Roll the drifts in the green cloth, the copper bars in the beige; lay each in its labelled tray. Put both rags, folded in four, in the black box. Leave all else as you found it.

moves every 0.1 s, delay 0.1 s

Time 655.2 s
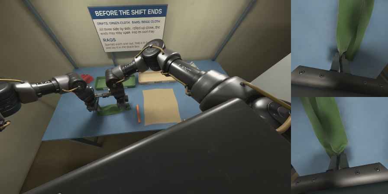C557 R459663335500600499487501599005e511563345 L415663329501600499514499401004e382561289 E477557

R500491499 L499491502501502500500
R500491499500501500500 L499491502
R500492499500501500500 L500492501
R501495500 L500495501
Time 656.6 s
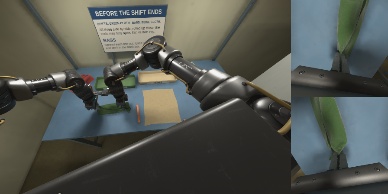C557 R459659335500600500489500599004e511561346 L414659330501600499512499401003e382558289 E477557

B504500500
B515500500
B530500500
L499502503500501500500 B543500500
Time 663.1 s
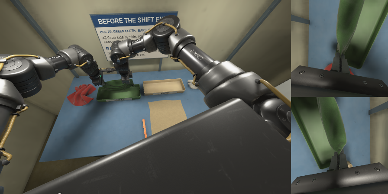C557 R465642377497597524491476597004e521547351 L420642373498597524509524403003e404552302 E477557

R499505507 L499506507
R500505508 L499506508
R500506507 L499506507
R500508504500500500500 L500508504500500501500
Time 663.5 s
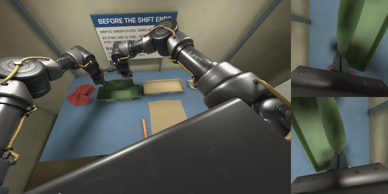C557 R465645381497597524491476597004e520550351 L420645376498597524509524403003e409555303 E477557

R500510500 L500510500499500501500
R500510499499500500500 L500510499499500500500
R500510497 L500510498499500500500
R500509495498500500500 L501509495498500500500
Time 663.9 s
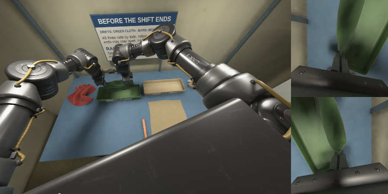C557 R465649381497597523491477597004e519553350 L420650376498597522509522403003e413559304 E477557

R501507493497500500500 L501507492498500500500
R501505491497500500500 L501505491497500500500
R501505490497500499500 L500505491497500499500
R501505490497500499500 L501505491497500499500
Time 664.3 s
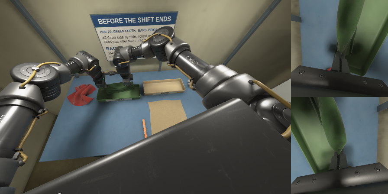C557 R465652377498598518490482598004e518555350 L420652373498598518509518402003e413560304 E477557

R502505491497500500500 L501505491497500500500
R502505491497500500500 L501506491497500500500
R502505491497500500500 L501506490497500500500
R501506491497500500500 L501506490497500500500
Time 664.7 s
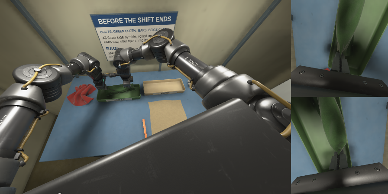C557 R466655374498599514490486599004e519557350 L420655369499599514509514401003e413561304 E477557

R501506491497500500500 L501506491497500500500
R500506490497500499500 L501506491497500500500
R501506491497500499500 L501505491497500500500
R501506492498500500500 L501506491497500499500
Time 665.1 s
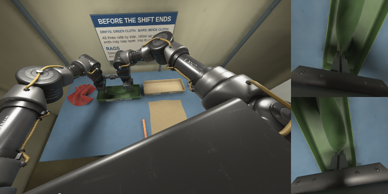C557 R466658370499600509490491599004e518559350 L421658366499600509509509401003e413563304 E477557

R501505493498500500500 L500506492497500499500
R501506492498500500500 L500506493498500500500
R501506492497500500500 L501506493498500500500
R501507493497500500500 L501507493498500500500
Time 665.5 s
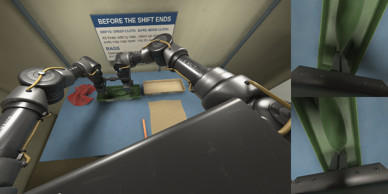C557 R466660367499600506490494599004e518561350 L421660363500600506509506401003e413564303 E477557

R500506494498500500500 L501506493497500500500
R500507495498500500500 L501506495497500500500
R500507496498500500500 L500507497498500500500
R501507497497500500500 L500508497498500500500
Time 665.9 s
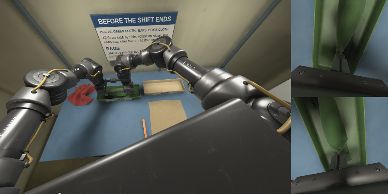C557 R466663365499600503490497600004e518563349 L421663361500600502509502400003e416567304 E477557

R501507498 L500507497498500500500
L500505498498500500500
R500502499
hold
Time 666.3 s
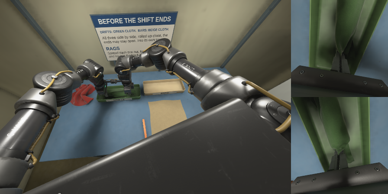C557 R466665364499600501490499600004e518565349 L421664360500600500509500400003e419569304 E477557

R500501500499500499500
hold
hold
R499501500500500500510 L500502499500500500510
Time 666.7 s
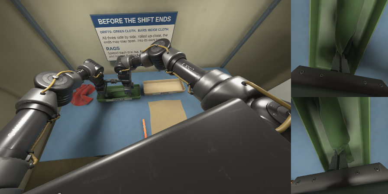C557 R466665364500600500490500600004e517565349 L421664360500600500509500400003e419569304 E477557

R499501500500500500517 L500501499500500500518
R500500500
R500499500500500500511 L500500500500500500514
R500498500 L500499500
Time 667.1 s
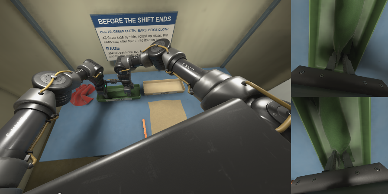C557 R467665364500600500490500600032e517565349 L421664360500600500509500400032e418568304 E477557

R500497500 L500497500
R500493500 L499493500
R501488500e502489504 L499488500
R501486500e505486503 L499486500
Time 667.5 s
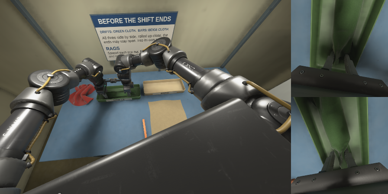C557 R467661364500600500490500600032e518562349 L421661360500600500510500400032e416565304 E477557

R502485500 L499485499
R502485500 L499485500
R501486500 L499486499
R499484499503500500500 L501484499502500500500
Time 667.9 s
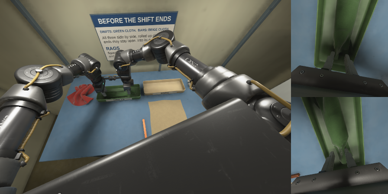C557 R467655364500600500490500600032e520557351 L421655360500600500509500400032e413561304 E477557

R498481498505500501500 L502482498504500501500
R497479497506500501500 L503480497506500501500
R497481497505500500500 L504480498506500500500
R498488498503500500500 L503487499
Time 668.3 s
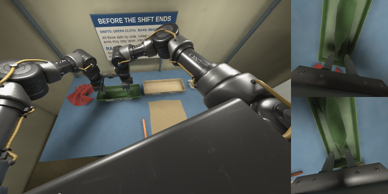C557 R466646364499600508490492599032e521551352 L422646359499600508509508401032e403554301 E477557

L501496500501500500500
hold
hold
hold
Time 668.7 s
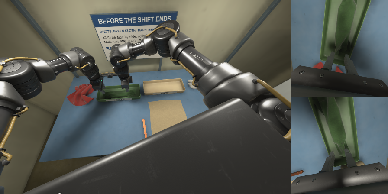C557 R466645363499600509491491599032e521550352 L422645359499600509509509401032e402553301 E477557

hold
L500501498
R499501499 Le500497501
hold
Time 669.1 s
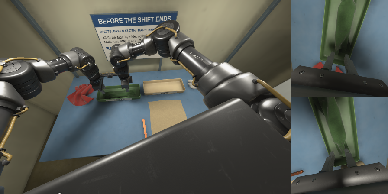C557 R466645363499600509490491599032e521550352 L422645359499600509509509401032e402553301 E477557

hold
hold
B500500499
B497500492
B492500479
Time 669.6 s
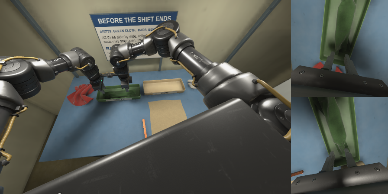C557 R466645363499600509490491599032e522550351 L422645359499600509509509401032e402552301 E477557

R502500500 B486500464
R504499499 L504499499 B480501450
B476501439
R503499499 B473502432
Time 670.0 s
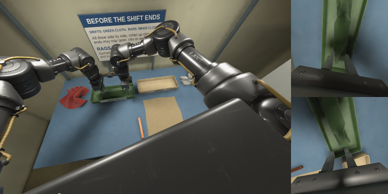C557 R466645363499600509490491599032e526550350 L423646359499600509509509401032e405552302 E477557

L501499500 B472502430
R500500500 B471502429
B472502432
B475502437
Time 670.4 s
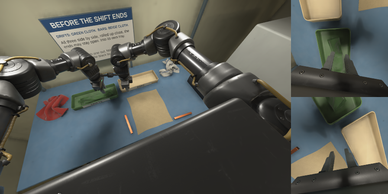C557 R466645363499600509491491599032e526550350 L423645359499600509509509401032e405552302 E477557

B479501446
L499501500 B483501459
R497501500 L497502500 B488501472
R496501499 L496502499 B494500487
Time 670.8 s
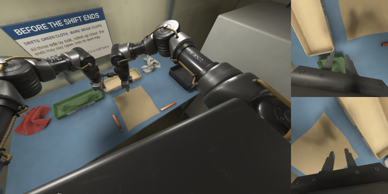C557 R466645363498600509491491599032e522550352 L422645359499600509509509401032e402552302 E477557

hold
hold
hold
L501500500
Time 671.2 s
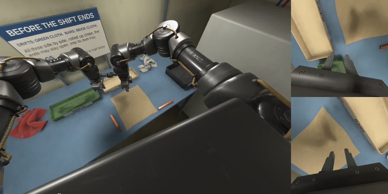C557 R466645363499600509490491599032e522550352 L422645359499600509509509401032e402552301 E477557

hold
hold
hold
hold
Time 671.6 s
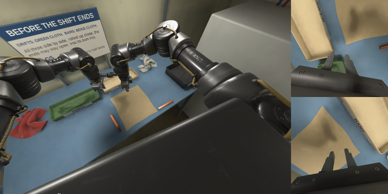C557 R466645363499600509490491599032e521550352 L422645359499600509509509401032e401552301 E477557

hold
R500500500
E505500
E524500
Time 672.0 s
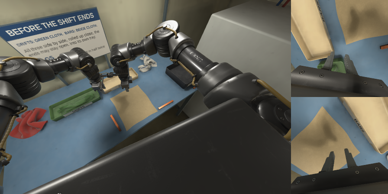C557 R466645363499600509491491599032e521550352 L422645359499600509509509401032e402552301 E477557

E551500
E572500
E573500
E552500
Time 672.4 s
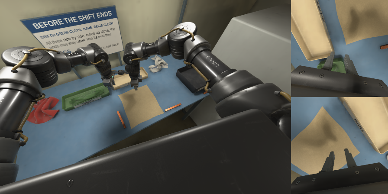C557 R494645367501600509512491599032e546550344 L450645372501600509488509401032e418552320 E489557

hold
hold
hold
hold
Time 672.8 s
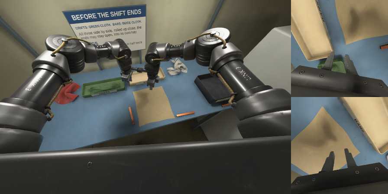C557 R512645367502600509525491596032e560550337 L470645378502600508475509404032e430552330 E497557

hold
hold
R516503487499497500503 L501502486499507500503
R532505475498493500504 L502504472499515501505
R539505470498491500500 L503505466499518502500
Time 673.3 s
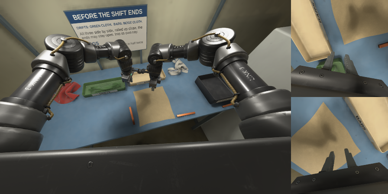C557 R519646362502600507521492598036e569550337 L470646372502600507465508407037e428552330 E497557

R540505470498491500500 L504505466498519502500
R538505470498492500500 L502505467498518501500
R537506470498492500505e540498492 L501506467498518501504
R537506470497492500500 L501506467498518501500
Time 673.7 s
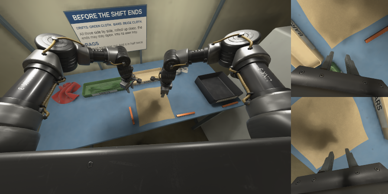C557 R535648349501600505508495600041e586550334 L471648358502600505441505420041e422551330 E497557

R537505471497492500500 L502505467498518501500
R539506470498491500500 L503505466498518501500
R539506470498491500504 L503505467498518501504e499498500
R539506470498492500500 L502505467498518502500e502497500
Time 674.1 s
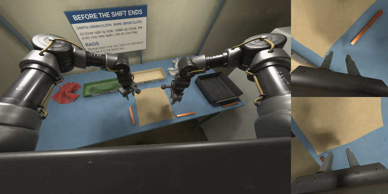C557 R551651337500600502495498600045e603551329 L472651344501600502422502438045e420551330 E497557

R536506472498492500500 L502505468498518502500e504499500
R530507477498494500500 L502507469498515501500e502502500
R524509483499496500500 L503510471499512500500
R520511485499497499500 L503512472499510500500
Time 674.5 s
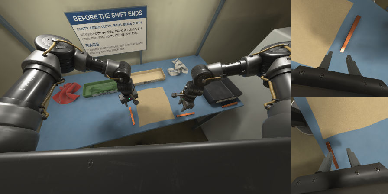C557 R564654327499600500486500599045e616553322 L473654331500600500410500457045e422552330 E497557

R519509487500497499500 L503509474500509500500
R519510486500497500500 L502510474500509500500
R519509486500497500500 L502509475500509500500
R512506491 L502506484
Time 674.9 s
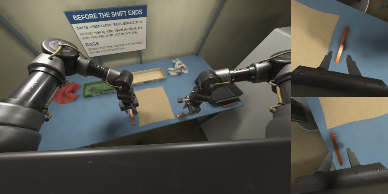C557 R573658321500600500481500598045e624556316 L474658320500600500405500470045e424556330 E497557

L501502494500502500500
hold
hold
R500500500
